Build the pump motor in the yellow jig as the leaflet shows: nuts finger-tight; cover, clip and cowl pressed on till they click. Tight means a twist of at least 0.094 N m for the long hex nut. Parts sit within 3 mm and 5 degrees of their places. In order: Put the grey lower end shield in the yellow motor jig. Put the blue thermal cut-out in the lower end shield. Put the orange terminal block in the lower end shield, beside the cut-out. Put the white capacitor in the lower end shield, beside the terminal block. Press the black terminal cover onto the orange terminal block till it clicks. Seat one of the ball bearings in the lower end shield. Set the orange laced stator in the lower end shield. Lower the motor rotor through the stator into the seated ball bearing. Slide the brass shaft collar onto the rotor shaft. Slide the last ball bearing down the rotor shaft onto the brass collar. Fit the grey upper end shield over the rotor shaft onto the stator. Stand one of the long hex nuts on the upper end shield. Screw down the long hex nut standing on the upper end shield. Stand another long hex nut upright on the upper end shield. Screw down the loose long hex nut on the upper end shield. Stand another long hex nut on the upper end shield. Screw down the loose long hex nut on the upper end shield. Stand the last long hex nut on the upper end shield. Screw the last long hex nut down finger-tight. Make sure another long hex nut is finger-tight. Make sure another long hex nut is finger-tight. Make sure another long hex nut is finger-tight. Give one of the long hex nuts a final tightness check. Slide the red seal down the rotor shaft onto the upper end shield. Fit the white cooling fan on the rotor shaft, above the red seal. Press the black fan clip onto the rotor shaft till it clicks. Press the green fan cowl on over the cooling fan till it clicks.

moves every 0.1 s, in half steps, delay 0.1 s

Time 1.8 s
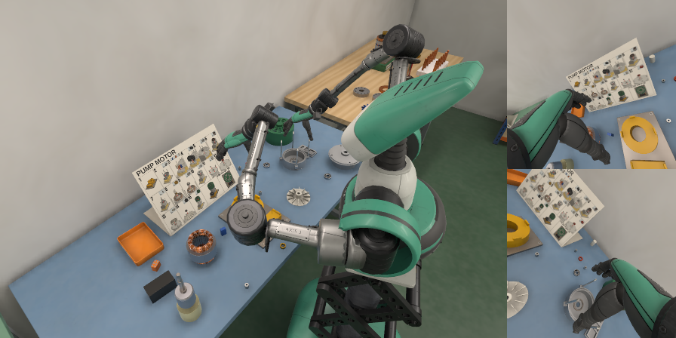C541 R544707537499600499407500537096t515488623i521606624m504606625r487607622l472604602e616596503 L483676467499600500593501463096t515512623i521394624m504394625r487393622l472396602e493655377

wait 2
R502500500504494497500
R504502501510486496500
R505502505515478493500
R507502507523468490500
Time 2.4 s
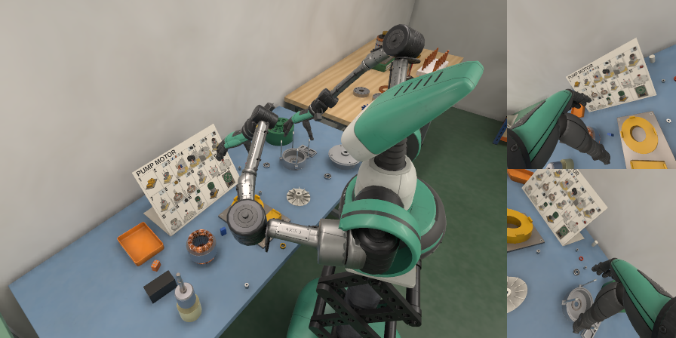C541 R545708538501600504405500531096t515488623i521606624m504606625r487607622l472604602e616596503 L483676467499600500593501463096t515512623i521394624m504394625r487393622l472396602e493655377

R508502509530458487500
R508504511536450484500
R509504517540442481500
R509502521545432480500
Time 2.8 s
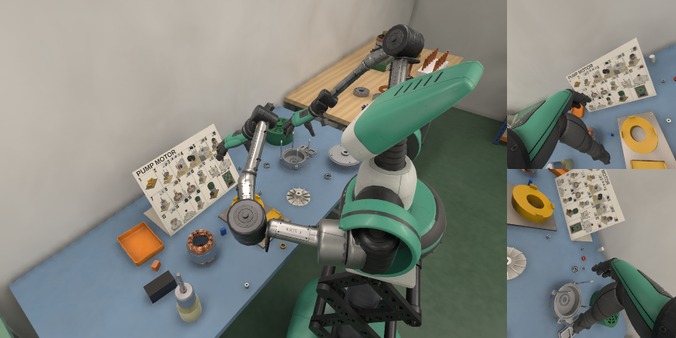C541 R546708541506596527400506501096t515488623i521606624m504606625r487607622l472604602e616596503 L483676467499600500593501463096t515512623i521394624m504394625r487393622l472396602e493655377

R508498523551424478500
R504496524557418477500
R498492525563410474500
R492488524567404473500
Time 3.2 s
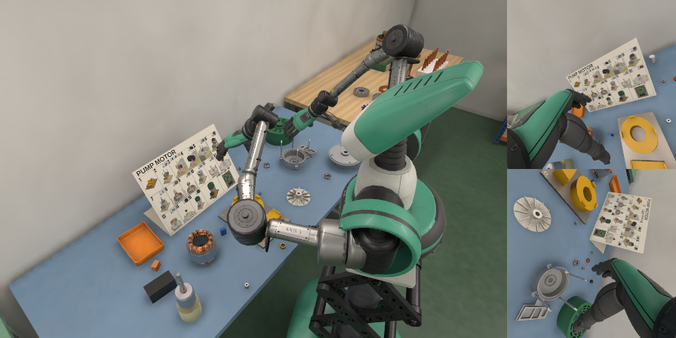C541 R547707547495578562416530455096t515488623i521606624m504606625r487607622l472604602e616596504 L483676467499600500593501463096t515512623i521394624m504394625r487393622l472396602e493655377

R485484523568398471500
R479482520572394468500
R472480515576390467500
R468480505578386469500
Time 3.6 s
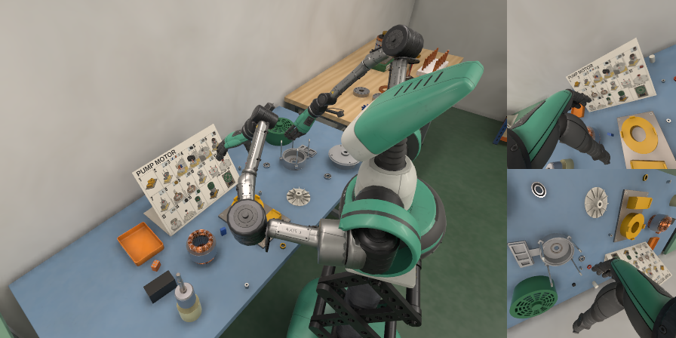C541 R542703552455547576470572438096t515488623i521606624m504606625r487607622l472604602e616597504 L483676467499600500593501463096t515512623i521394624m504394625r487393622l472396602e493655377

R465480496578384469500
R465482485580382467500
R468486477582382467500
R471492470582382468500
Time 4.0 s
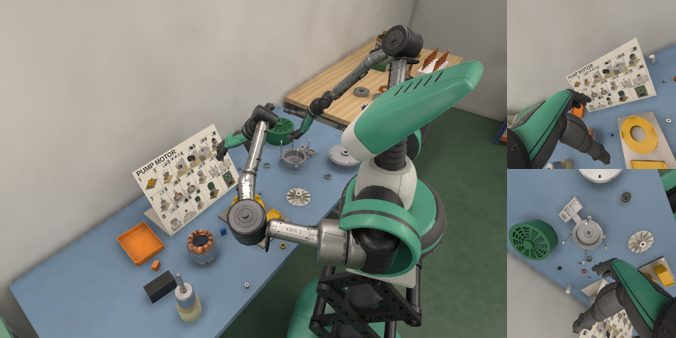C541 R533698549412528538525596488096t515488623i521606624m504606625r487607622l472604602e616597504 L483676467499600500593501463096t515512623i521394624m504394625r487393622l472396602e493655377

R478496465582382468500
R486500464580384469500
R496504464578388469500
R505508471576394471500
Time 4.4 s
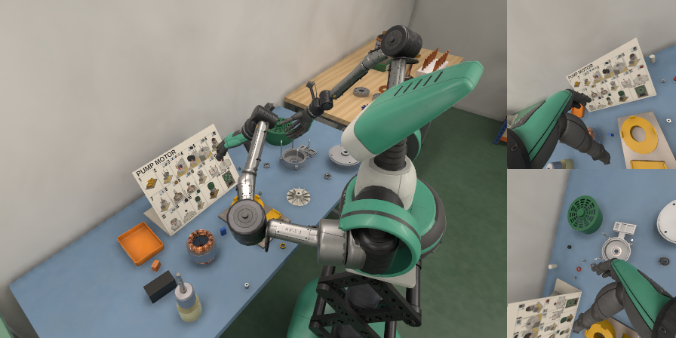C541 R529699540412543480522574564096t515488623i521606624m504606625r487607622l472604602e615597505 L483676467499600500593501463096t515512623i521394624m504394625r487393622l472396602e493655377

R514510475574398472500e497494492
R517512481570402472500e504498497
R520512487567408473500e506500499
R523514492561414474500e504498497
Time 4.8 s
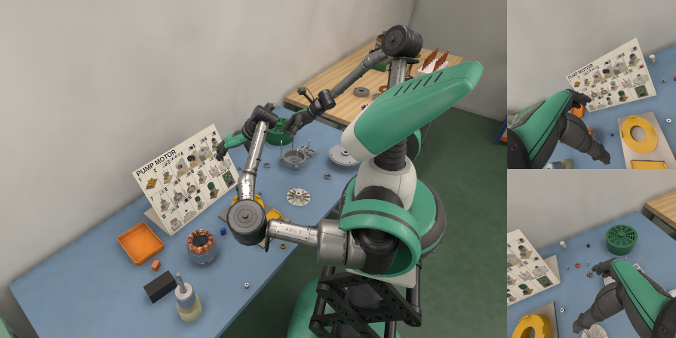C541 R533702535448575459473531591096t515488623i521606624m504606625r487607622l472604602e615597504 L483676467499600500593501463096t515512623i521394624m504394625r487393622l472396602e493655377

R526514496557420477500e504500497
R524512500551426480500
R521508503545434480500
R517508505542442483500
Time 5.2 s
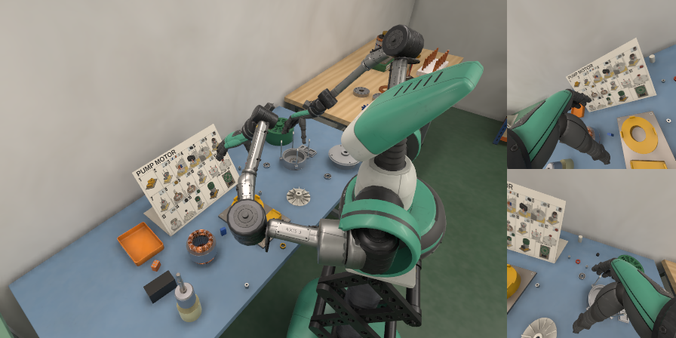C541 R540706535481595474430506571096t515488623i521606624m504606625r487607622l472604602e616597503 L483676467499600500593501463096t515512623i521394624m504394625r487393622l472396602e493655377

R515506506536450486500
R513504506529460489500
R511502506521470491500
R509502505515478493500
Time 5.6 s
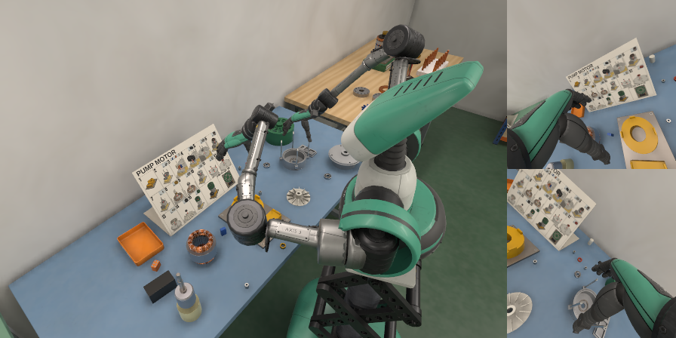C541 R543707537496600494410499544096t515488623i521606624m504606625r487607622l472604602e616597503 L483676467499600500593501463096t515512623i521394624m504394625r487393622l472396602e493655377

R505502503509488494500
R502500500504494497500
hold
hold
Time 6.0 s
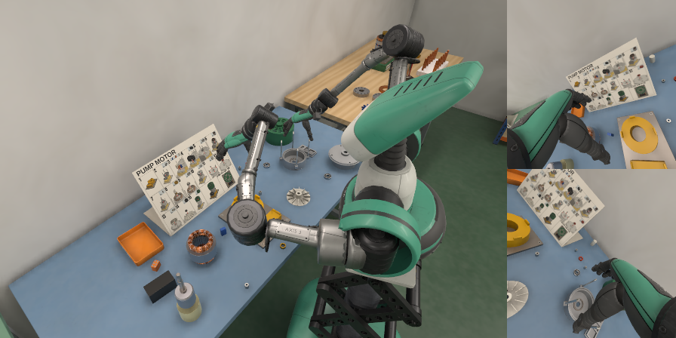C541 R544707537500600500407500536096t515488623i521606624m504606625r487607622l472604602e616596503 L483676467499600500593501463096t515512623i521394624m504394625r487393622l472396602e493655377

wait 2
Ri501500500r500494501l500499500
Ri502500500m501500500r500467498l502482507
Rm502500500r502438474l505451500
Ri502500500r502444453l507437475
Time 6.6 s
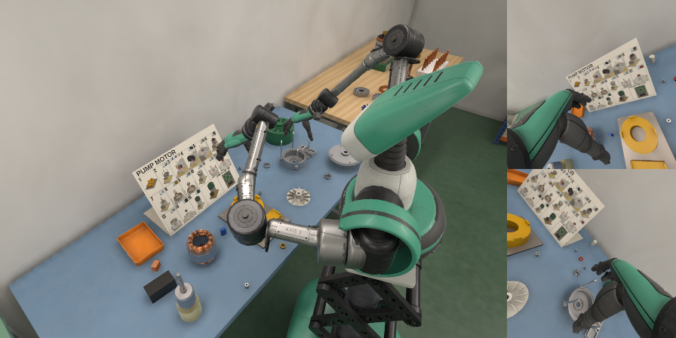C541 R544707537500600499407500537096t515488623i522605624m504606625r487585622l473594607e616596503 L483676467499600500593501463096t515512623i521394624m504394625r487393622l472396602e493655377

Rr503469452l505456455
Rl503483458
Rl500499479
Rl501500496
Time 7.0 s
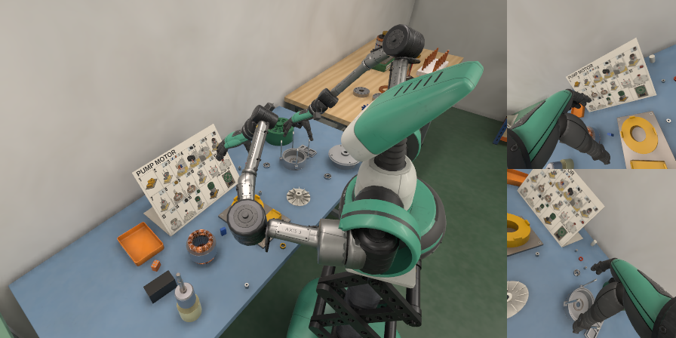C541 R544707537500600499407500537096t515488623i524605624m506606625r490540571l478538564e616596503 L483676467499600500593501463096t515512623i521394624m504394625r487393622l472396602e493655377

Rr501500498l501500498 B498499504
B492495517
Rr500500498l500501498 B484489533
Rr500500498 L506496499 B480486541
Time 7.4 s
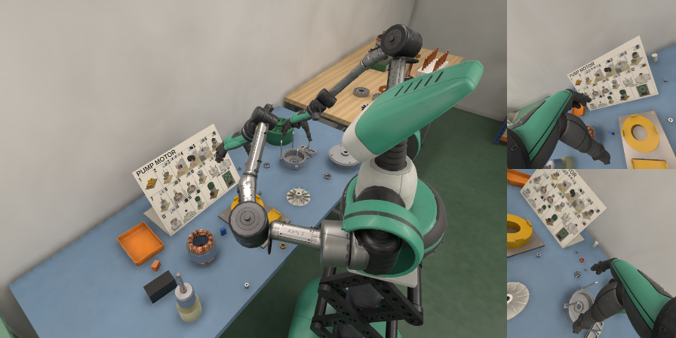C541 R542708536500600499406500534096t515488623i524605624m506606625r490540569l479538560e616596504 L482677464500600500594500466096t515512623i521394624m504394625r487393622l472396602e495655375

B482488536
Rr500500498 B490493521
B494494516
B492491525
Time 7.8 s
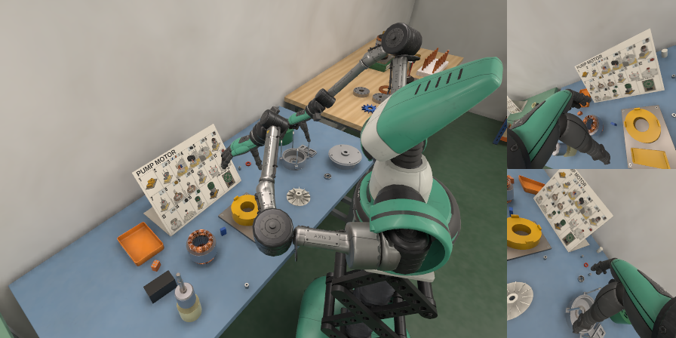C541 R540707534499600499403499526096t515488623i524605624m506606625r490540567l479539560e614596507 L488676457499600500597501474096t515512623i521394624m504394625r487393622l472396602e506655368

B488486538
B487485539
B490489528
B494494516
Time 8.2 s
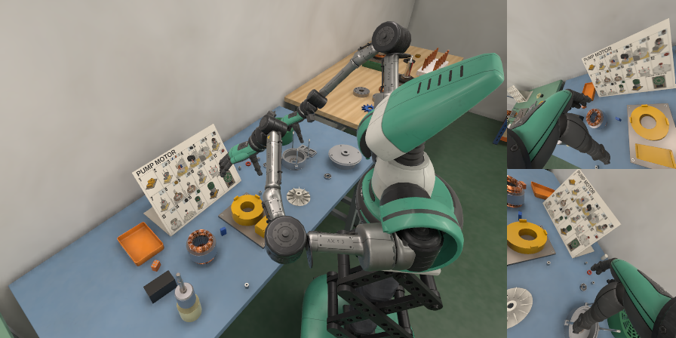C541 R533707531500600499401500516096t515488623i524605624m506606625r490540566l479539560e610596512 L488676449499600500599501484096t515512623i521394624m504394625r487393622l472396602e515655364

B494494519
B490489532
Rr500501500 B487486541
B488487536
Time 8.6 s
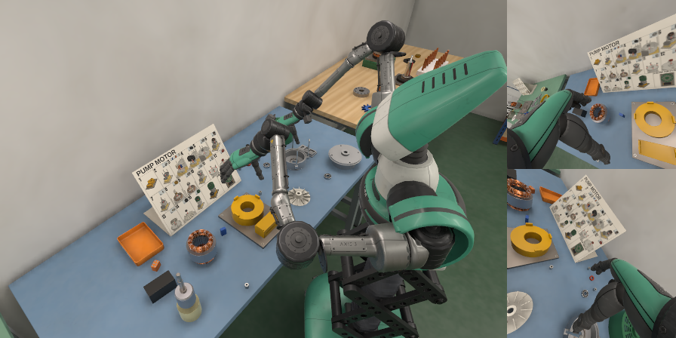C541 R527707527500600500400500509096t515488623i524605624m506606625r490540566l479539560e607596515 L488677442500600500600500491096t515512623i521394624m504394625r487393622l472396602e522655360

B492492521
B494494515
B491493524
B487489538
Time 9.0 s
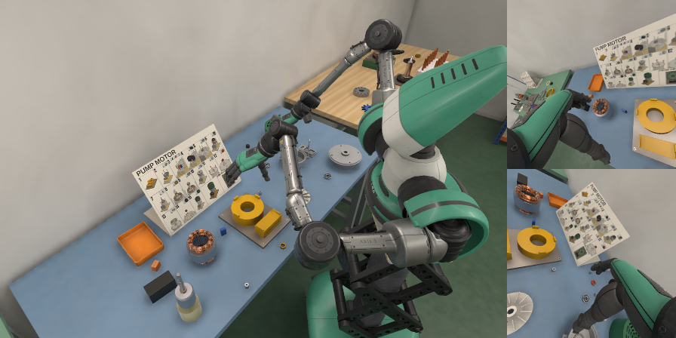C541 R525707526500600499400500502096t515488623i524605624m506606625r490540566l479539560e604596518 L492676438499600500600501497096t515512623i521394624m504394625r487393622l472396602e531655358

B485488540
B488491529
hold
hold
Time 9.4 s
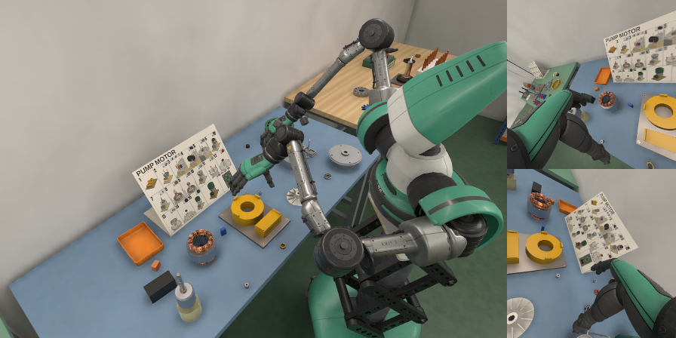C541 R521707521500600499400499493096t515488623i524605624m506606625r490540566l479539560e600596520 L496676431499600500600501507096t515512623i521394624m504394625r487393622l472396602e543655354

hold
hold
hold
hold
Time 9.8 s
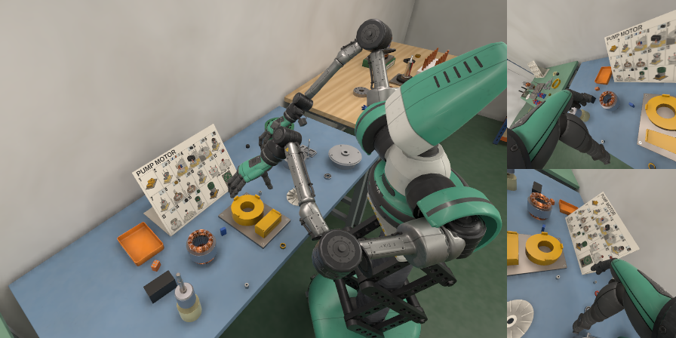C541 R519708520500600499400500493096t515488623i524605624m506606625r490540566l479539560e599596520 L494677430500600500600500507096t515512623i521394624m504394625r487393622l472396602e543655354

hold
hold
hold
R498500498
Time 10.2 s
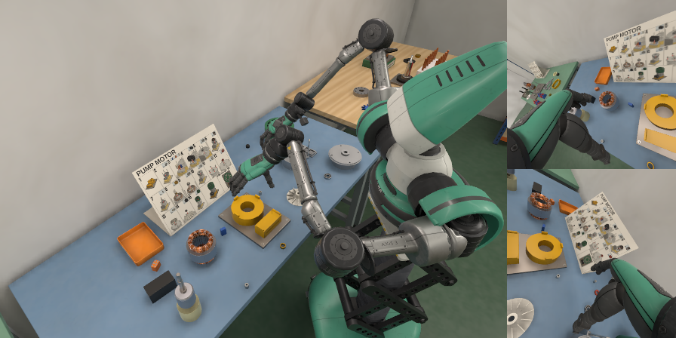C541 R520707521500600499400500493096t515488623i524605624m506606625r490540566l479539560e600596521 L495676431499600500600501507096t515512623i521394624m504394625r487393622l472396602e543655354

hold
B500499508
B500498522
B501497532
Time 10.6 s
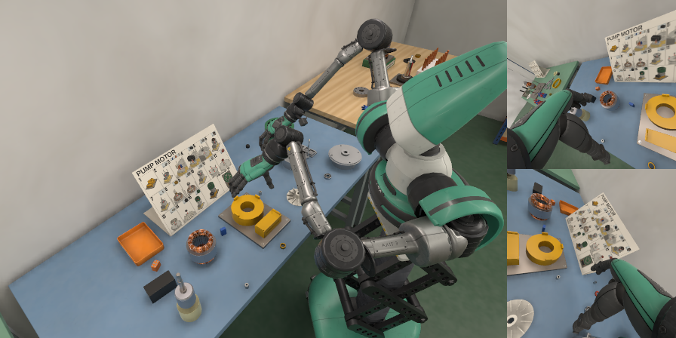C541 R518707519500600499400500491096t515488623i524605624m506606625r490540566l479539560e599596521 L495676429499600500600501508096t515512623i521394624m504394625r487393622l472396602e543655353

B501497528
B501498515
hold
hold
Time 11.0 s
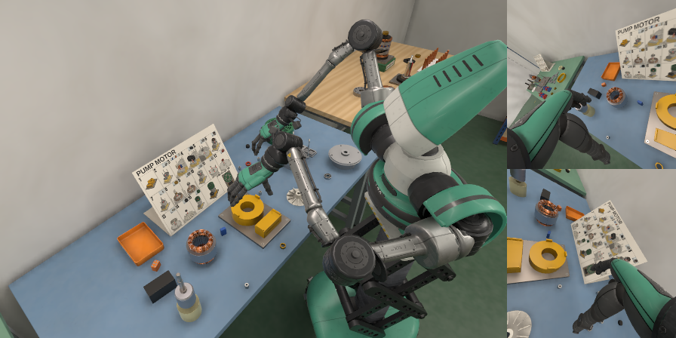C541 R512708514500600499401500485096t515488623i524605624m506606625r490540566l479539560e591596520 L494677422500600500599500515096t515512623i521394624m504394625r487393622l472396602e548655349

hold
hold
hold
R500500502i500499500
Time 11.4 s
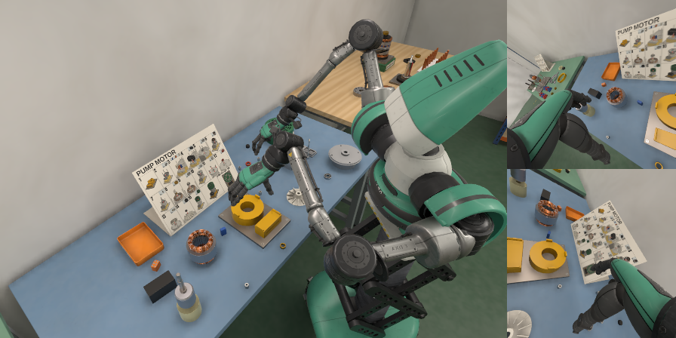C541 R512707514500600499401500485096t515488623i524605624m506606625r490540566l479539560e591596520 L495676422499600500599501515096t515512623i521394624m504394625r487393622l472396602e548655349

R513500516500494500500t500503501i500497501m500499500
R528504534500488500500t500507502i500496501m500496500r500500498l500500498
R546512557500482502500t500501500i500500501m500498500r500500499l501500500
R559518574498478502500t500499500r500499500l501500500
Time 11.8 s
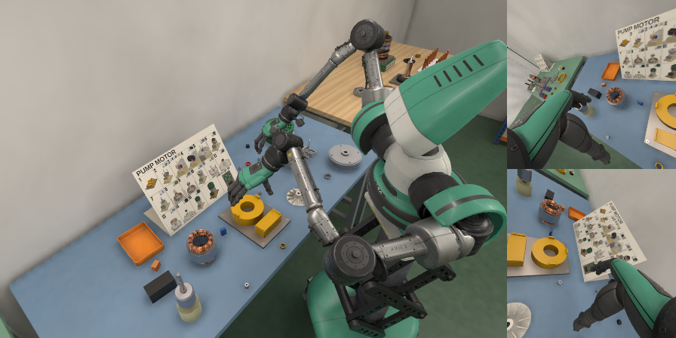C541 R516708518500600499402500480096t515492624i524602625m506604625r490540565l479539559e594597521 L494676422500600500599500515096t515512623i521394624m504394625r487393622l472396602e548655349

R566524584498474502500r500500501l500500501
R571528588500472500500e524522524
R571528590500470500500e505518517
R571526590500470500500e489516518
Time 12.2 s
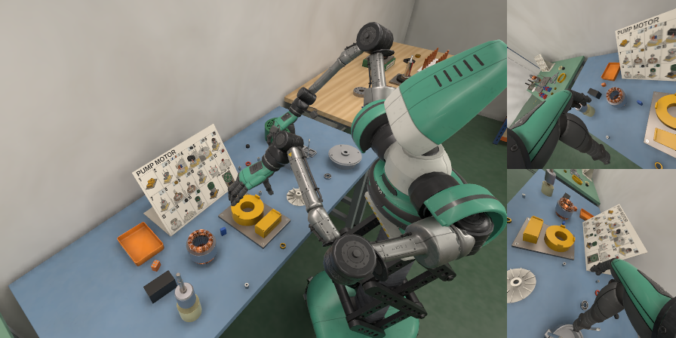C541 R529713536498600499408498462096t515489623i524603625m506604625r490540566l479539560e602602528 L495676422499600500599501515096t515512623i521394624m504394625r487393622l472396602e548655349

R572526592500470502500e479520520
R572528592500472500500e469526523
R572528592500472500500e455534523
R569528590500470500500e458542529
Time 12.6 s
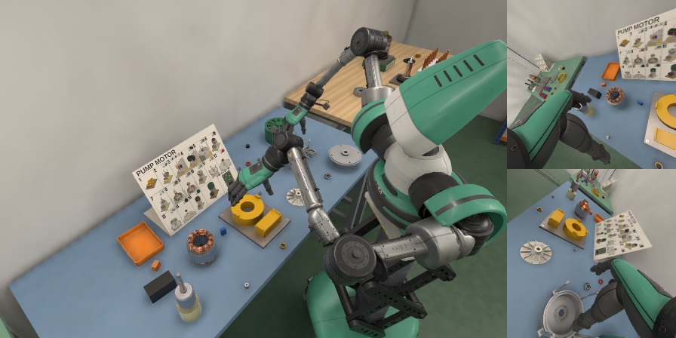C541 R544719554497600498418496443096t515489623i524603625m506604625r490540566l479539560e599606532 L495676422499600500599501515096t515512623i521394624m504394625r487393622l472396602e548655349

R567538586498472500500e464558538
R561550579498474500500e471572543
R546568559500482500500e480578542
R528580536500488500500
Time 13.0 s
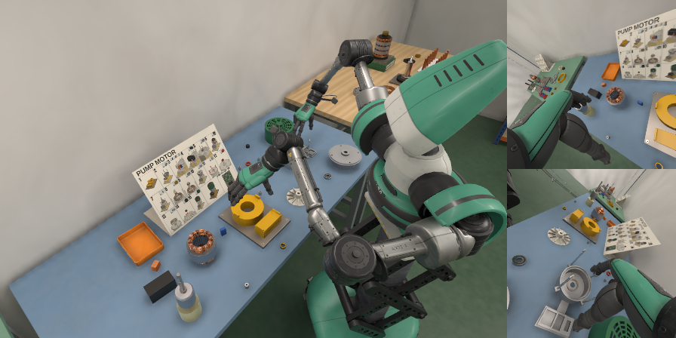C541 R557728571497600496430495428096t515489623i524603625m506604625r490540566l479539560e592618540 L494676422499600500599501515096t515512623i521394624m504394625r487393622l472396602e548655349

R513572516
R503552506502498500500
R500526498
hold
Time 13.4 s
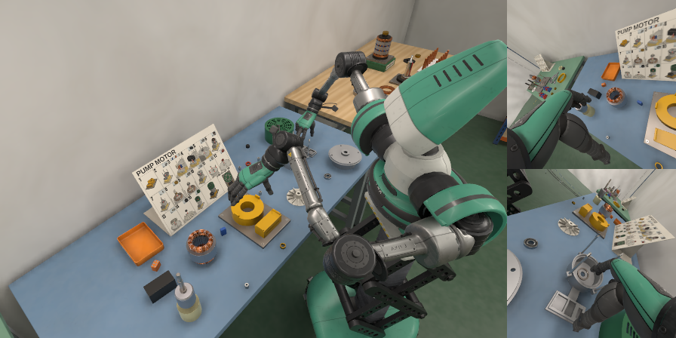C541 R560741575497600495433494426096t515489623i524603625m506604625r490540566l479539560e590631546 L494676422499600500599501515096t515512623i521394624m504394625r487393622l472396602e548655349

hold
hold
hold
R498516502
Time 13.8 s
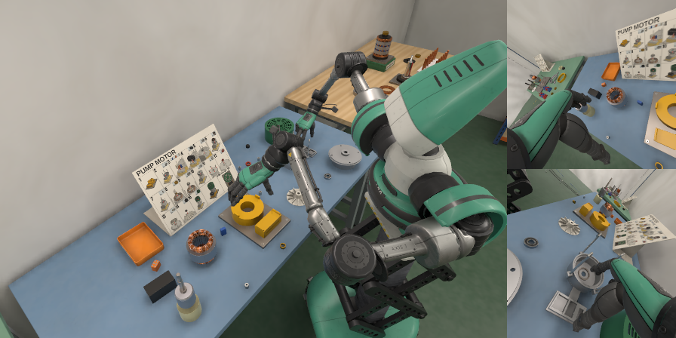C541 R560741574497600496433495426096t515489623i524603625m506604625r490540566l479539560e590631546 L494676422499600500599501515096t515512623i521394624m504394625r487393622l472396602e548655349

R500534500
R500552500
R500556500
R500552500500502500500
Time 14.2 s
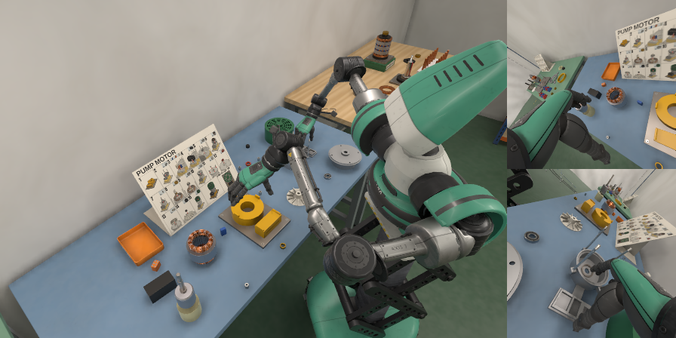C541 R560749574497600496433495426096t515489623i524603625m506604625r490540566l479539560e590636547 L494676422499600500599501515096t515512623i521394624m504394625r487393622l472396602e548655349

R500544500
R500536500
R500528500
R500516500
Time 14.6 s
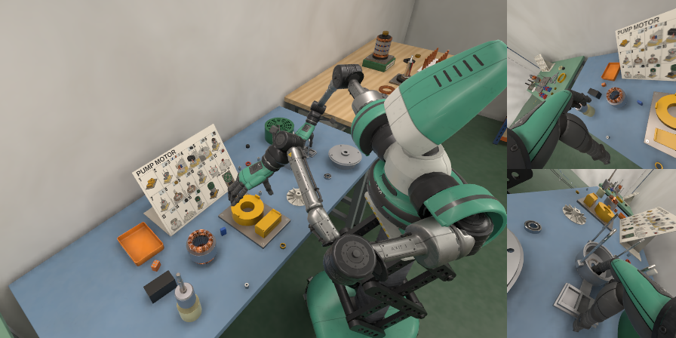C541 R560758574497600496432495427096t515489623i524603625m506604625r490540566l479539560e590645549 L494676422499600500599501515096t515512623i521394624m504394625r487393622l472396602e548655349

R500506500
hold
hold
Ri500502499
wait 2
R502498500t500508501m500495500
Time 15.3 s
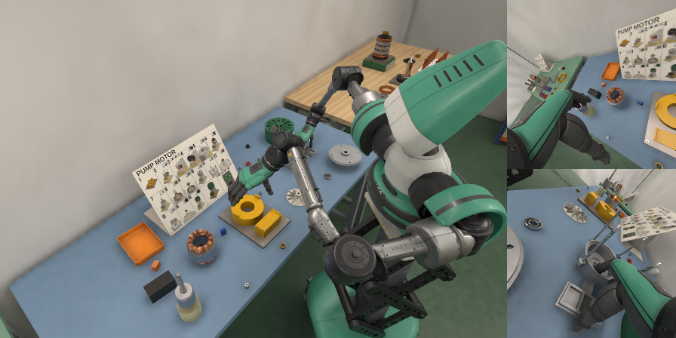C541 R560759574497600496432495427096t515489623i524602626m506604625r490540566l479539560e590647549 L494676422499600500599501515096t515512623i521394624m504394625r487393622l472396602e548655349

R504498499i500502499
R504500499500500502500m500495500
Rt500499500m500495500
R502500500m500495500
